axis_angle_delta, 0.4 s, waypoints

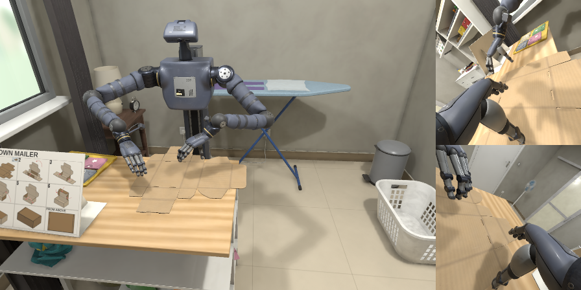R 608 -116 80, 18 16 -97, 71 67 24, 96, tips 15 -12 123, 21 106 124, 4 106 125, -13 107 122, -28 105 102. L 486 94 79, 13 -20 -97, -50 83 -24, 96, tips 15 13 123, 21 -106 124, 4 -106 125, -13 -107 122, -28 -104 102. Base. Camera 1597 385 745, -87 -13 -47, -12 99 -3

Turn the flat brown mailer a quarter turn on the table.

right position: 13.4 3.5 -0.9; rotation: -0.01 -0.01 -1.00 17.8; thumb: 0.0 0.0 0.0; index: 0.0 -0.1 0.0; middle: 0.0 0.0 0.0; ring: 0.0 0.0 0.0; little: -0.1 0.0 0.0
left position: -12.6 -5.2 -1.1; rotation: -0.02 0.02 -1.00 17.3; thumb: 0.0 -0.1 0.0
